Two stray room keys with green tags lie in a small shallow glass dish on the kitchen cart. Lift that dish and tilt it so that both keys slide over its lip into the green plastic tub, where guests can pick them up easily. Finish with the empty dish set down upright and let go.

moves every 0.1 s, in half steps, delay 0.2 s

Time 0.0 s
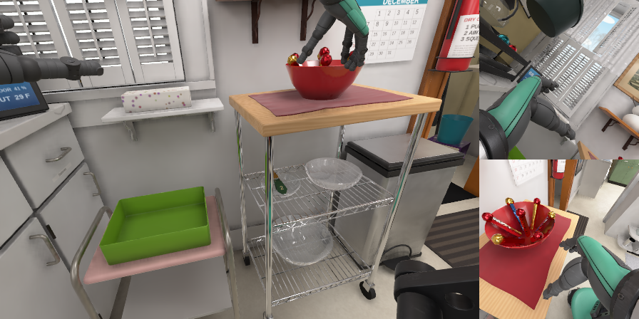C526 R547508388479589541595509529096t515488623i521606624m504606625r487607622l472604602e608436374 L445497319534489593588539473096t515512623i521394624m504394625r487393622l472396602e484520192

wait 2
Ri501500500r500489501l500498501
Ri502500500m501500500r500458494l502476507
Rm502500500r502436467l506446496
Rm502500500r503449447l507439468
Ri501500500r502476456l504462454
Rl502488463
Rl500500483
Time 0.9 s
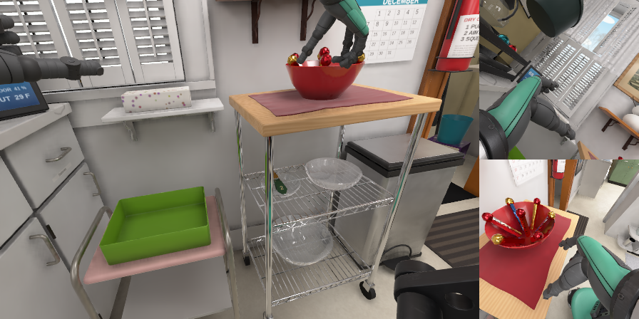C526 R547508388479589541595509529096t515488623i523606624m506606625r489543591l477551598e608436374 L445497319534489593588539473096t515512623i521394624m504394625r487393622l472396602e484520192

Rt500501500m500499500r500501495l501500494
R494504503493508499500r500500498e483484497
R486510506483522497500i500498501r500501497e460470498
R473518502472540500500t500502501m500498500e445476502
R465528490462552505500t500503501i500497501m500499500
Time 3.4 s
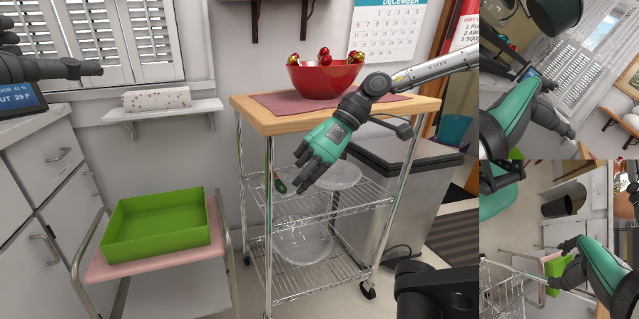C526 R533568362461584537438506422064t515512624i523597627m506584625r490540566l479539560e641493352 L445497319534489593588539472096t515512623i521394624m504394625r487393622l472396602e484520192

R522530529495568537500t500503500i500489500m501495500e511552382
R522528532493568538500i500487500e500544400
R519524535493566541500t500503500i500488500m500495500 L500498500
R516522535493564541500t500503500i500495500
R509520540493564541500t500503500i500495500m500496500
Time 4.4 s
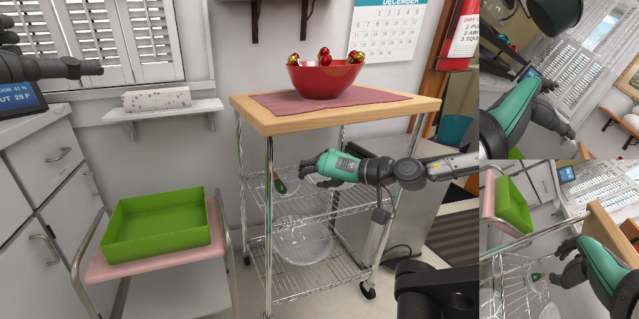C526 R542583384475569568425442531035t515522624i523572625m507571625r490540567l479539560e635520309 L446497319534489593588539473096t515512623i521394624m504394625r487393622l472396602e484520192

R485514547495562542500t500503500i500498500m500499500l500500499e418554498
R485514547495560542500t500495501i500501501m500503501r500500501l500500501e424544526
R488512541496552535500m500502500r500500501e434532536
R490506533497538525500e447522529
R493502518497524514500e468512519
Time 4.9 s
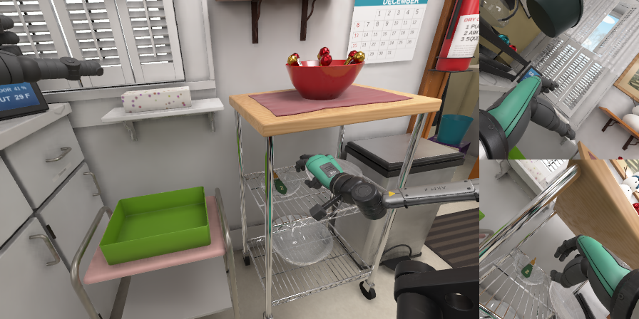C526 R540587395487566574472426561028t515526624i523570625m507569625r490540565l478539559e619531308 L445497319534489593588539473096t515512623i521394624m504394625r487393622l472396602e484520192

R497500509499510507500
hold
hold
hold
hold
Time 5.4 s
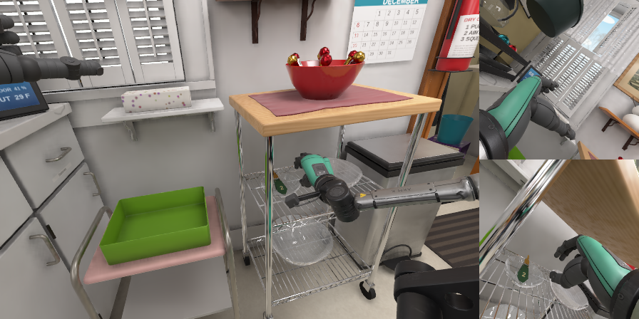C526 R539588400493566575494425566032t515524624i523570626m507571625r490540566l478539560e611534313 L445497319534489593588539473096t515512623i521394624m504394625r487393622l472396602e484520192

R500502500 L500502500
R501512499e500510503 L500514500e496508499
R501528499e501526507 L500532500e491522497
R501546499499500499500e502540510 L499548501499500499500e490538496
R500556500e499546510 L497556503e490544496
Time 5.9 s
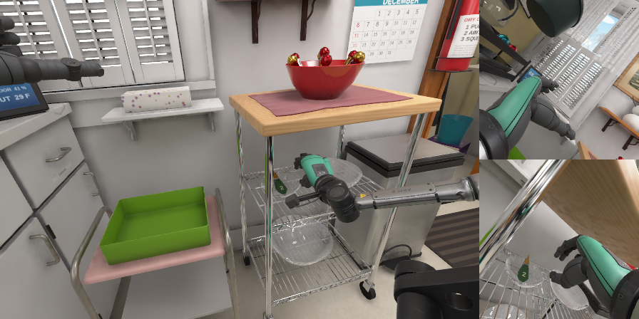C526 R539589400493566575494425565032t515524624i523570626m507571625r490540566l478539560e611535313 L446498319534489593588539473096t515512623i521394624m504394625r487393622l472396602e484520192

R500554500e497546509 L499554501e491544497
R500546500e499544507 L500548500e493544496
R499538501e501542504 L501538499e493544496
R499534501e501542504 L501534499e490544496
R499526501e507540501 L501524499e490544496
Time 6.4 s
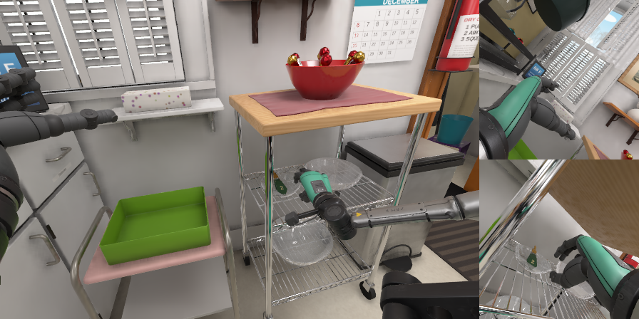C526 R540602400493566574493425566032t515524624i523570626m507571625r490540566l478539560e611545315 L445512319534490594588539472096t515512623i521394624m504394625r487393622l472396602e482531191

R499510501501500501500e507524501 L501506499501500501500e491526497
Re503508503
R500494500
hold
hold
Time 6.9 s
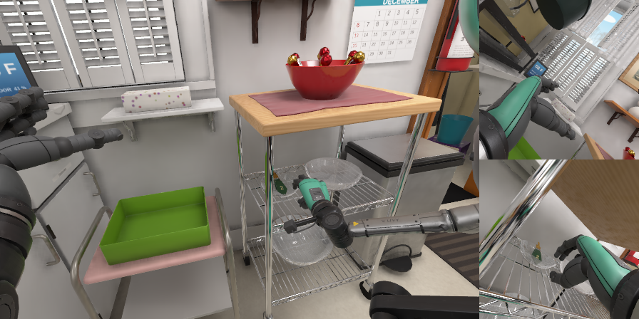C526 R539607400493566575494425566032t515524624i523570626m507571625r490540566l478539560e612553315 L445516319534489594588539473096t515512623i521394624m504394625r487393622l472396602e480539191

R494506509503496500500t500503500i500496500m500497500
R492508517508490500500t500504499i500497499m500498499
R488516530513482501500t501515497i500492498m499493498r500500498l501500498
R483522537514478503500t500503500i500498500m500497500r500501500l501500500
R483526543514482503500t500507498i500496499m500496499r500500499l500500499
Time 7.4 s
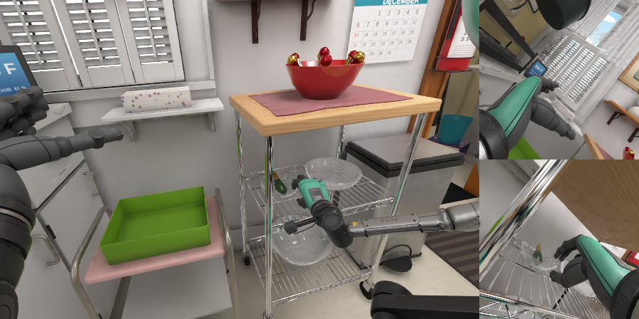C526 R538608401490564576492423563028t515526624i523568626m507569625r490540566l478539560e612553318 L445516319534489594588539473096t515512623i521394624m504394625r487393622l472396602e480539190

R485528541510488501500t499495502i500501501m500501501r500500501l500500501
R488526535504494501500m500500501
R492524526
R495522520
R496522516
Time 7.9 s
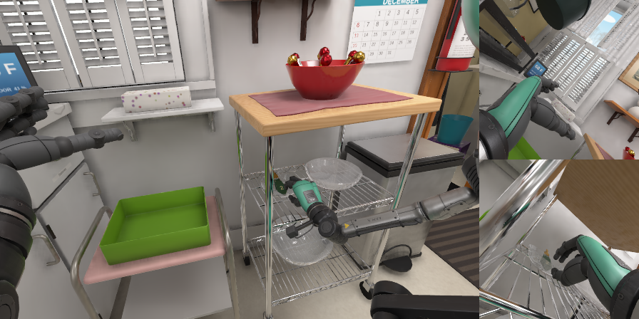C526 R534614411479556580486417554020t515530624i523565625m506565625r490540566l479539559e605554329 L445516319534489594588539473096t515512623i521394624m504394625r487393622l472396602e480539191

R499514510
hold
R500502500t500497500
Rt500501500i500497500m500497500
Rt500504500i500495500m500495500
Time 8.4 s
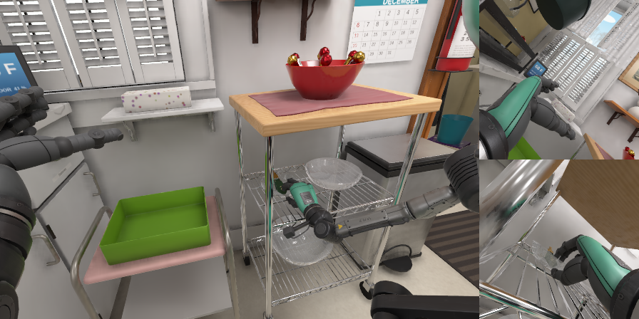C526 R533618415479556580486417554019t515531624i523565625m506565625r490540566l479539559e601555331 L445516319534489594588539473096t515512623i521394624m504394625r487393622l472396602e480539191

Rt500503501i500495500m500494500
Rt500498501i500494500m500494500
Rt500497500i500494500m500494500
Ri500494500m500494500
Ri500494500m500494500
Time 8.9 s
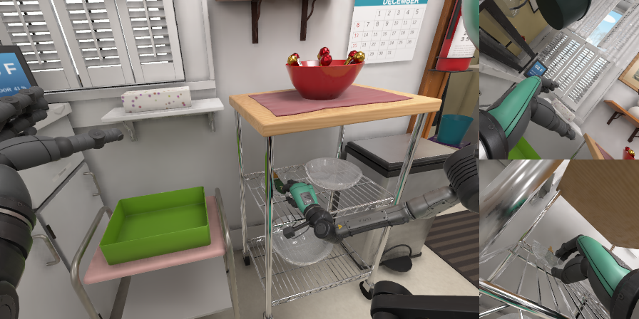C526 R533618415479556580486417554010t515533625i523558626m506558626r490540566l479539559e600555331 L445516319534489594588539473096t515512623i521394624m504394625r487393622l472396602e480539191

Rt500504499i500498499m500498499
Rt501516495i498493497m499494496r500500498l500500499
Rt503530489i497488494m499488493r500500497l501500497
R500498500t505536482i496483492m499484490
R500486500r500500497l501501497
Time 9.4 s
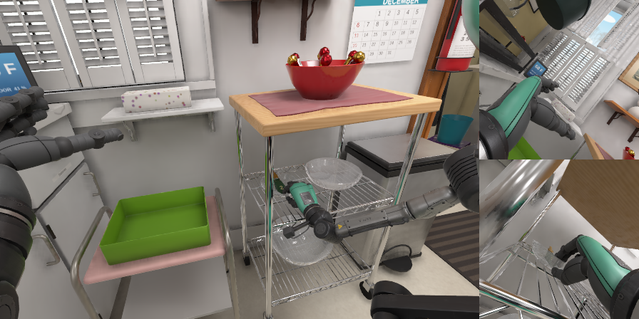C526 R533618415479556580486417554002t515535624i523552625m506552624r490540566l479539559e600555331 L445516319534489594588539473096t515512623i521394624m504394625r487393622l472396602e480539191

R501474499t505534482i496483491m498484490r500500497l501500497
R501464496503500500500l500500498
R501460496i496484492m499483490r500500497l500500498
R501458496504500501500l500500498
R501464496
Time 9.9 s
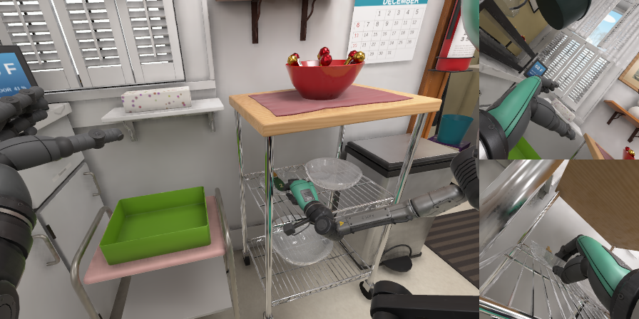C526 R533615414479556580485417554000t515538623i523550624m506551624r490540561l479539555e604554331 L445516319534489594588539473096t515512623i521394624m504394625r487393622l472396602e480539190

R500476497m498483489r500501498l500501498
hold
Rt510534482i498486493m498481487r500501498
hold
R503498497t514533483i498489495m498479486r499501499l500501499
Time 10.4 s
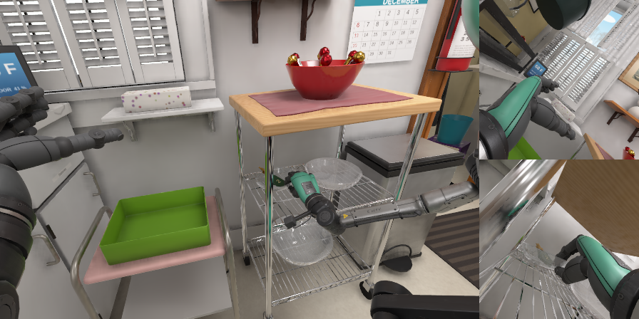C526 R533608414479555581486417553000t509538623i521548623m507553625r490541558l479540552e608553329 L445516319534489594588539473096t515512623i521394624m504394625r487393622l472396602e480539190

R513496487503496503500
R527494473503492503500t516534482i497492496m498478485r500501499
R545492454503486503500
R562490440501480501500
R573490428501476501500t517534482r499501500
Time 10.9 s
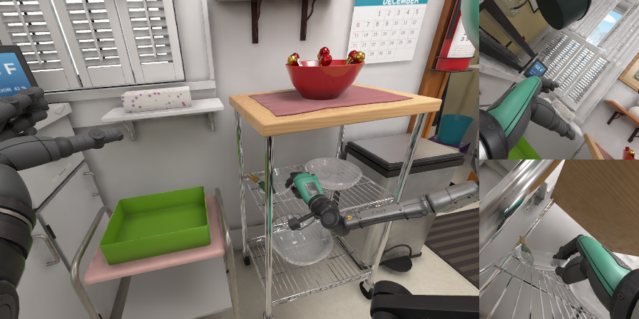C526 R536608411477555581485416552000t508538622i525545622m506553626r490542556l478541551e611551329 L445516319534489594588539473096t515512623i521394624m504394625r487393622l472396602e480539191

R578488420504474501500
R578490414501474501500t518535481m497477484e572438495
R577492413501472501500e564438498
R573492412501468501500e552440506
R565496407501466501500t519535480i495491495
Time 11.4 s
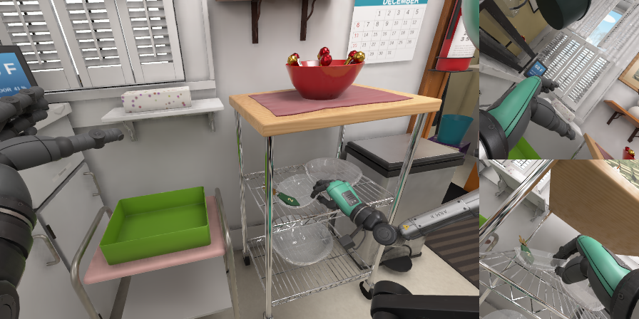C526 R553606393461554575475416548000t509538623i525545622m507553626r489543556l478541551e632538328 L445516319534489594588539473096t515512623i521394624m504394625r487393622l472396602e480539190

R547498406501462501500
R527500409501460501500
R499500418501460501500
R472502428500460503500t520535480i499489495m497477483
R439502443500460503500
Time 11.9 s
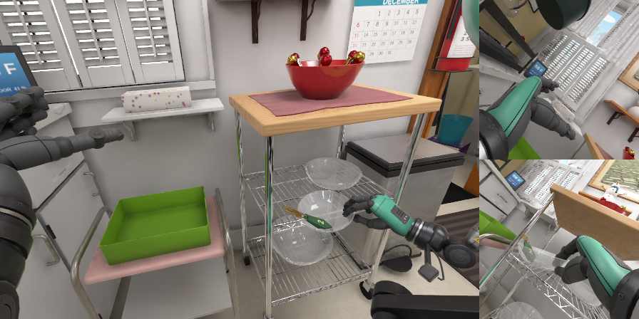C526 R566605369441554560461416537000t510538623i521548623m507553626r489543556l478541551e641525331 L445516319534489594588539473096t515512623i521394624m504394625r487393622l472396602e480539191

R415502456500462500500
R396500469500468500500e473524522
R389500481500472500500e469532517
R384496493501478501500e462536519
R383494503501484501500e454536530
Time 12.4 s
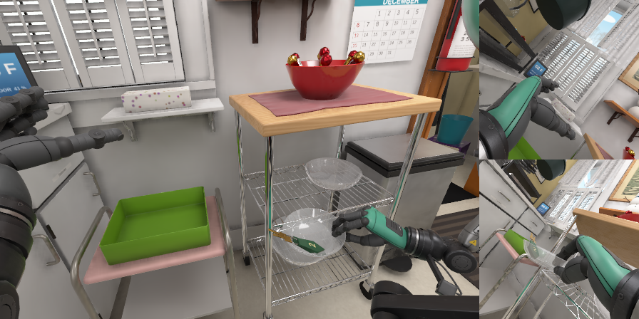C526 R547606353424554536450416522000t512538623i521549624m506552625r489543556l478541551e636529338 L445516319534489594588539473096t515512623i521394624m504394625r487393622l472396602e480539191

R383490511e451538525
R384490518e449542509
R383486520499506501500
R383482522500512503500
R383480522500516500500
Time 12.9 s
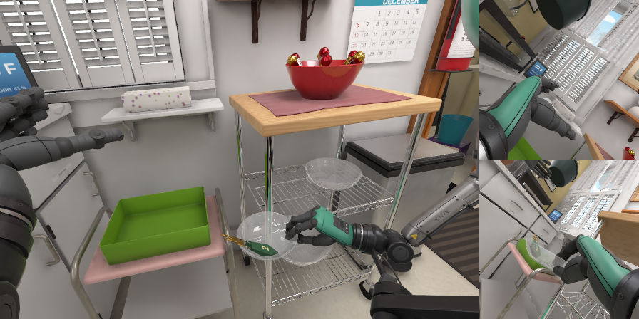C526 R520605354421554528449416517000t513538623i521550624m506552625r489543556l478541551e627537342 L445516319534489594588539473096t515512623i521394624m504394625r487393622l472396602e480539191

R383478522499520499500
R381474521497524494500t517535480i498486493e431558433
R383472520494528489500
R387470521490530482500
R394470520484530479500e391542377
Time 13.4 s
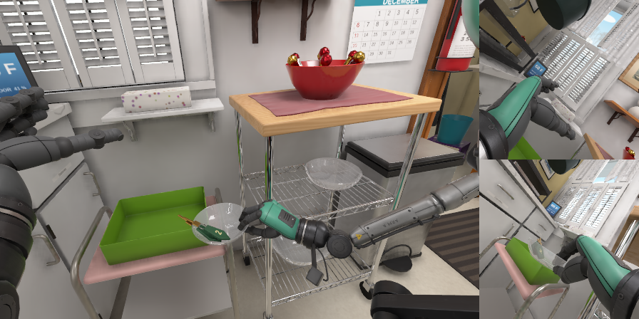C526 R491600360427556538450417525000t514538623i523550624m506551624r489543556l478541551e612550332 L445517319534489594588539473096t515512623i521394624m504394625r487393622l472396602e480538190

R405472517483528478500i492486492e383524382
R417472514481524479500e385510415
R427472512480522478500e399502469
R432472512476520476500e415500521
R441474512474518475500e427498552
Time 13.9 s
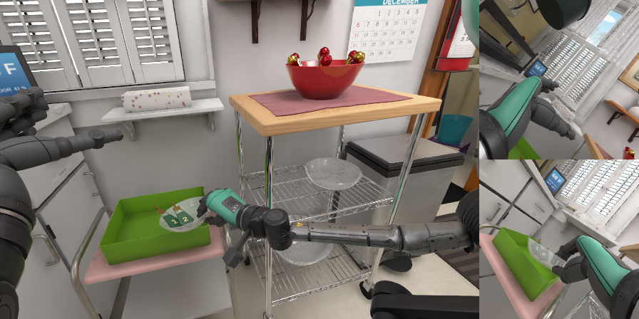C526 R468595365449573546445431547000t516538623i525550624m506551624r489543556l478541551e585559306 L445516319534489594588539473096t515512623i521394624m504394625r487393622l472396602e480539191

R451476510473516476500t513535480i495482491m498482486e431494562
R462478513473512476500e436488566
R468478516471510475500e437482567
R472478520470508476500t511535480m498483488e437476570
R475480520470508476500t507534481m499486490e437470570
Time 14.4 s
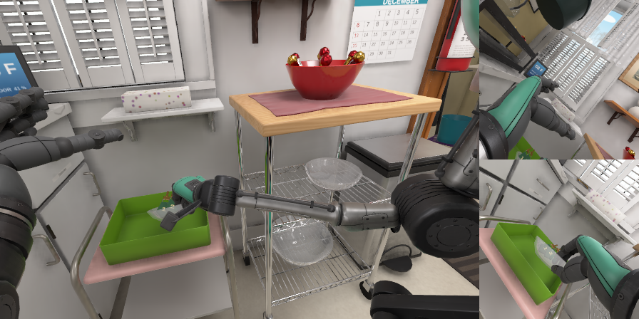C526 R454590368473590533441457569000t518538623i523552625m506548623r489543556l478541551e566558317 L445516319534489594588539473096t515512623i521394624m504394625r487393622l472396602e480539191

R475480523470506476500t502534482m499491494e437460570
R473478524470504476500t497533483i497480491m499495498e433450569
R475478529470502479500t495532483i497480490m500497500e436446563
R478480529473500479500e441444554
R483484526479498485500t493533482m499495496e452452540
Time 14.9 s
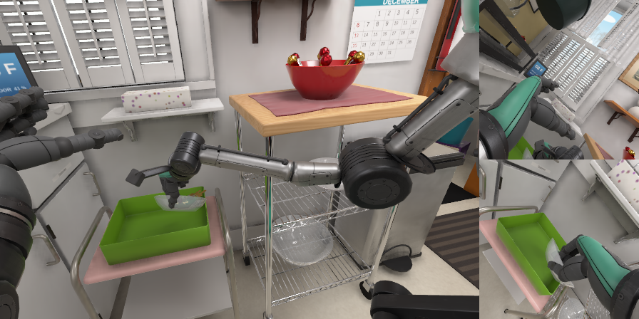C526 R448587372495600508439491579000t529540622i522551625m505540618r489543556l478541551e550549335 L445516319534489594588539473096t515512623i521394624m504394625r487393622l472396602e480539191

R487486519486498489500e466462529
R494490509491498494500t491533482i496480490m500496497
hold
Rt490533482m500496498
hold
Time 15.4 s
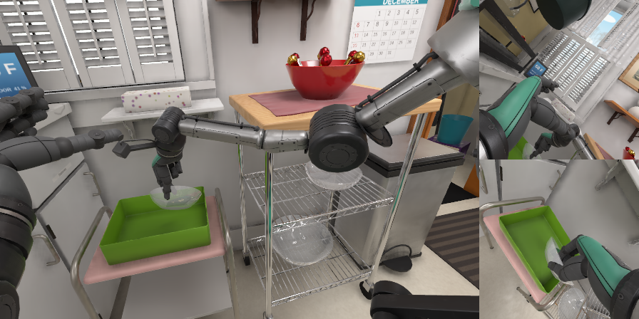C526 R444584377508599490439513578000t528540623i522551625m505541619r489543556l478541551e539538344 L445517319534489594588539473096t515512623i521394624m504394625r487393622l472396602e480539191

Rt488534481m500496497
R497498492
R493498482t487534481i495480490e497496500
R487500465e494494500
R483498455t486534481m499494497e489494494
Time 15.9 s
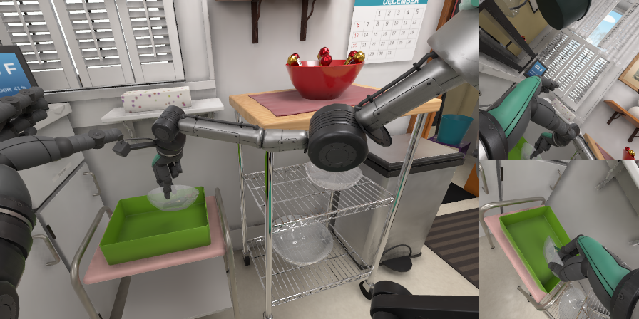C526 R444584377508599490438513578000t527540623i523552625m505543621r489543556l478541551e539538344 L445516319534489594588539473096t515512623i521394624m504394625r487393622l472396602e480539190

R478498451494500500500
R474492455486500500500t485534481m499494497
R477486472479500499500
R486484492476500499500
R493484510473502499500
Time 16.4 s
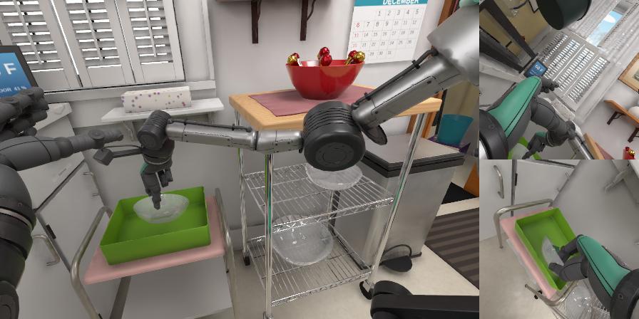C526 R439584366509599485438517577000t525539623i523552625m507545622r489543556l478541551e536536342 L445516319534489594588539473096t515512623i521394624m504394625r487393622l472396602e480539191

R496486521472502500500i495481490m499491494
R496488527472500500500
R499492527475500500500m499492495
R500494523480500500500i495482491m498493496
R500496517486500500500
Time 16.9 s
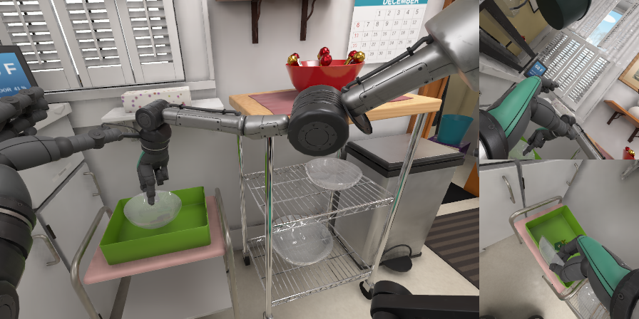C526 R437581367510592462439535571000t523539624i524552625m507547623r489543556l478541551e530528344 L445516319534489594588539473096t515512623i521394624m504394625r487393622l472396602e480539191

R500496511
hold
hold
hold
R503498497509500506500
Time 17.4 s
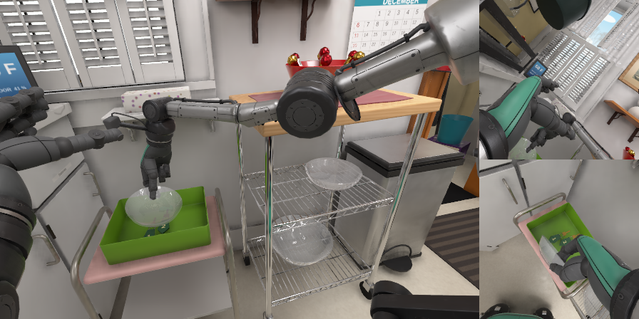C526 R437580371510587452439543566000t523539624i523552625m508548623r489543556l478541551e527522346 L445516319534489594588539473096t515512623i521394624m504394625r487393622l472396602e480539190

R508498494517498511500
R514498491527496515500
R515496490531496519500m498493497e568564511
R515498487534496522500e572552520
R517502486534496522500
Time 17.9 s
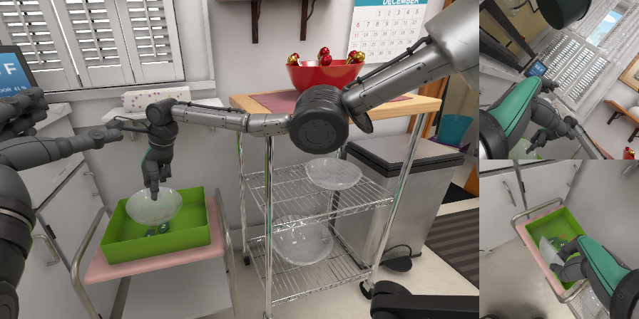C526 R438581370503594465435528571000t523539624i523552625m508548623r489543556l478541551e537535346 L445516319534489594588539473096t515512623i521394624m504394625r487393622l472396602e480539190

R515502487534496522500
R515504487536496521500
R514502489536494521500
R515504487536494521500
R517506489534496522500
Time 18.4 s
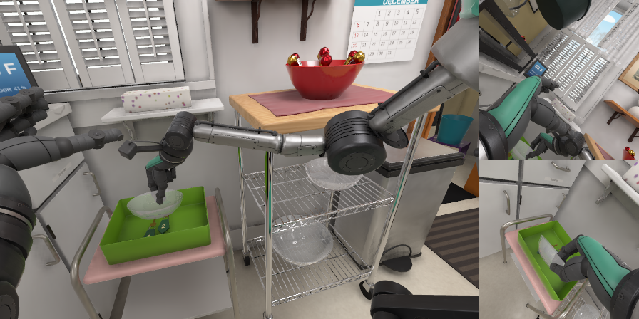C526 R442582368486599495431494572000t522539624i523552625m508548624r489543556l478541551e553545347 L445516319534489594588539473096t515512623i521394624m504394625r487393622l472396602e480538190

R517508489534496522500
R517508491536496521500
R517510494536494521500m498494497
R520514497536496521500
R521516498537496522500
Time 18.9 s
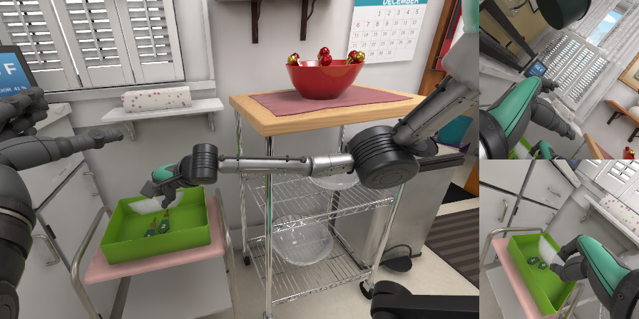C526 R445584366468592524432460562000t522539624i523552625m508548624r489543556l478541551e565551344 L445516319534489594588539473096t515512623i521394624m504394625r487393622l472396602e480538190

R523518500537496522500
R523520503537494522500
R523522505536494521500
R523520505534496522500t488534481m498492496
R520518505531496519500
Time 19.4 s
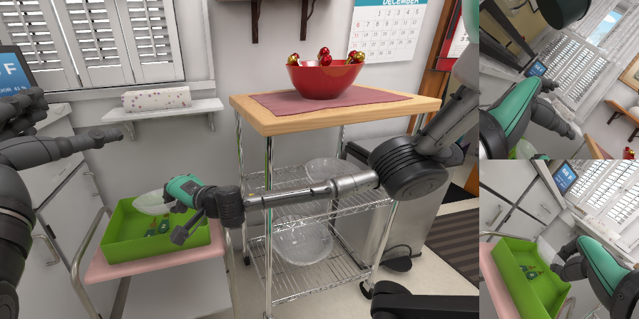C526 R450588367453575546439435545000t522539624i523552625m507549624r489543556l478541551e572554340 L445516319534489594588539473096t515512623i521394624m504394625r487393622l472396602e480538191

R516514504526496517500
R509506503516498510500m499490495
hold
hold
R500496500501500501500m497492495
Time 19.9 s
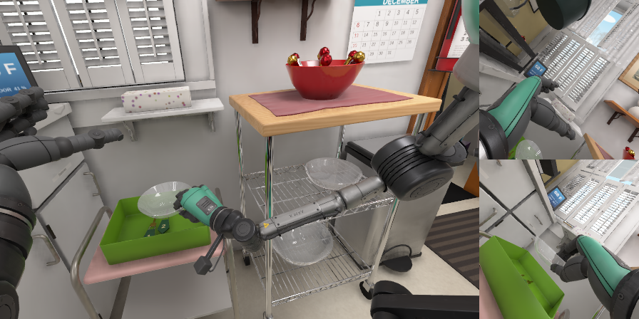C526 R453593369442556559448419526000t520539624i523552625m507550625r489543556l478541551e574554341 L445516319534489594588539473096t515512623i521394624m504394625r487393622l472396602e480539190

hold
hold
R518500496497494506500m498488494
R540504491494490509500t494533481i496484492m498483491
R565512485494484506500t502530484i497489495m496476487
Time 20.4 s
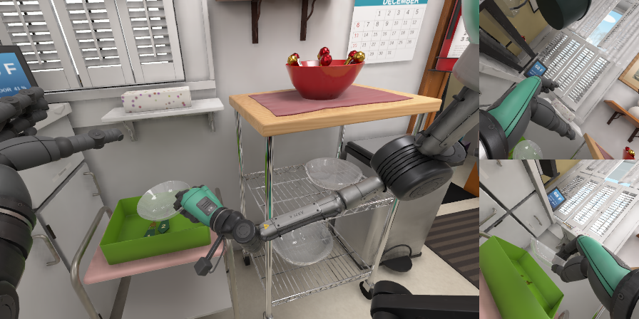C526 R453592369442555559449418526000t511540623i523550624m507555627r489543556l478541551e574554342 L445516319534489594588539473096t515512623i521394624m504394625r487393622l472396602e480538191

R579512482497482503500t520527487i498495498m496476486
R596518476500478503500i500499501m498479488
R604518473500476503500
R610520473501476501500
R611518472500476500500i499498498m497482488
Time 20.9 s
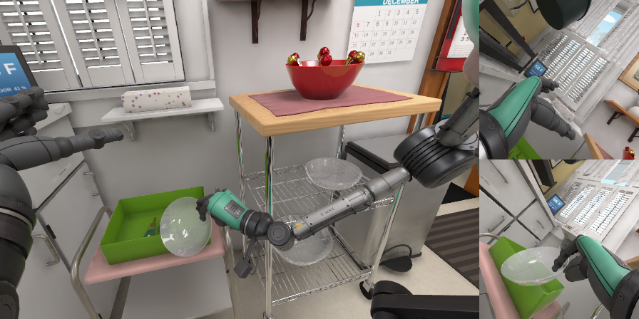C526 R469596364433555549448417522000t495551616i519535618m507550625r489543556l478541551e590551347 L445516319534489594588539473096t515512623i521394624m504394625r487393622l472396602e480538190

R611518472500476500500
R611516475499480501500
R611514475500482503500i501501501
R611512472500486503500
R611510472501490501500
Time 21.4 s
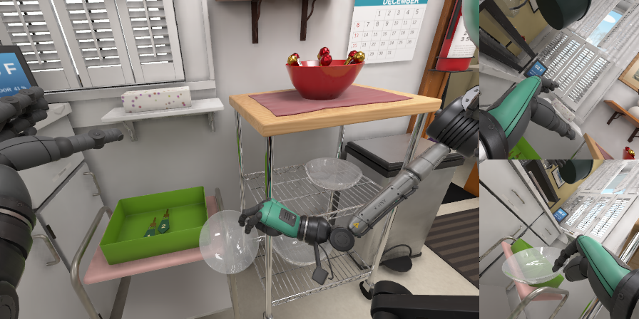C526 R497601356425556535444418511000t495552616i518533617m507551625r489543556l478541551e609539356 L445516319534489594588539473096t515512623i521394624m504394625r487393622l472396602e480538190

R613506473i499499499
R614502478499502501500
R613498485499510501500
R612492500501518501500
R608490519501526501500i501501501
